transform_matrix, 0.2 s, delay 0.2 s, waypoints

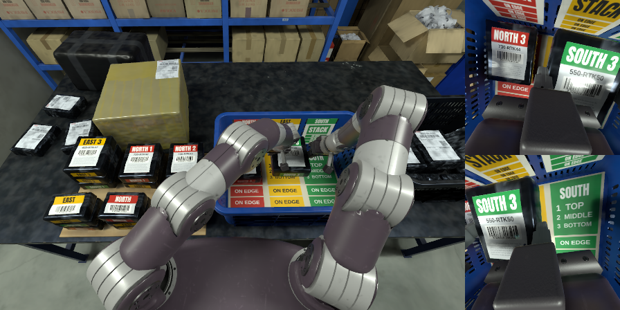R 526 -324 159, 36 16 -92, 7 -99 -15, 0. L 537 -159 161, 37 7 -93, 1 -100 -7, 0. Base. Head 0 55. Camera 16 -3 890, 57 0 -82, 0 -100 0
right matrix: 0.929 0.072 0.363 0.526 0.014 -0.987 0.162 -0.324 0.370 -0.145 -0.918 0.159; gripper: 0.000
left matrix: 0.929 0.012 0.369 0.537 -0.016 -0.997 0.071 -0.159 0.369 -0.071 -0.927 0.161; gripper: 0.000
base: 0.000 0.000 0.000
head: 0.002 0.963

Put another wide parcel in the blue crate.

right matrix: 0.931 0.081 0.357 0.524 0.014 -0.983 0.185 -0.318 0.365 -0.167 -0.916 0.159
left matrix: 0.927 0.013 0.376 0.538 -0.008 -0.998 0.055 -0.164 0.376 -0.054 -0.925 0.165
base: 0.000 -0.016 0.001
